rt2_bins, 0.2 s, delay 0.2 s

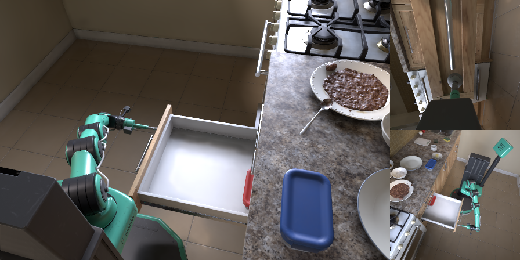R 583 -6 30, 11 -98 -14, -1 14 -99, 40. Camera -236 -421 1061, 63 19 -76, 24 -97 -4

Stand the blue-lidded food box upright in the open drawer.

0 128 133 128 128 128 128 0
